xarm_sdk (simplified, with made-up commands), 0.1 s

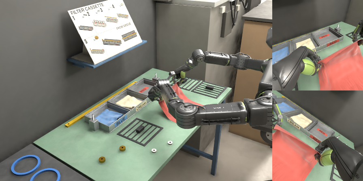R 595 -183 106, -1 21 -98, 100 4 0, 0, tips 15 45 121, 23 56 124, 6 54 123, -10 43 56, -22 42 51. L 617 19 99, -12 -45 -88, -97 23 1, 0, tips 16 -44 122, 24 -57 125, 5 -56 124, -10 -43 56, -22 -42 51. Base. Camera -1 1255 915, 47 -74 -48, -86 -51 -5
right.set_servo_cartesian([594.6, -183.3, 106.1, -179.9, -12.1, 92.4])
right.set_gripper_position(0)
right.move_thumb(14.6, 44.9, 121.4)
right.move_index(22.6, 55.7, 124.3)
right.move_middle(6.1, 53.7, 123.3)
right.move_ring(-9.8, 42.8, 55.7)
right.move_little(-21.8, 41.6, 51.0)
left.set_servo_cartesian([617.1, 19.5, 98.6, 179.2, -27.9, -103.2])
left.set_gripper_position(0)
left.move_thumb(15.8, -43.7, 122.0)
left.move_index(23.9, -57.2, 124.6)
left.move_middle(5.4, -55.9, 124.1)
left.move_ring(-10.1, -42.8, 56.0)
left.move_little(-21.7, -41.6, 51.1)
base.move(0.0, 0.0, 0.0)

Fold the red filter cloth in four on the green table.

right.set_servo_cartesian([621.0, -186.7, 92.7, -180.2, -12.1, 92.3])
right.move_thumb(17.7, 63.1, 112.6)
right.move_index(21.2, 45.2, 120.0)
right.move_middle(5.4, 44.7, 118.9)
right.move_ring(-10.7, 42.5, 55.8)
right.move_little(-21.4, 41.4, 51.4)
left.set_servo_cartesian([644.1, 17.4, 84.3, 179.5, -27.8, -103.1])
left.move_thumb(17.8, -64.3, 111.9)
left.move_index(21.6, -46.1, 120.1)
left.move_middle(5.2, -45.2, 118.7)
left.move_ring(-10.6, -42.5, 56.2)
left.move_little(-21.3, -41.6, 51.0)
base.move(0.2, 0.1, 0.0)
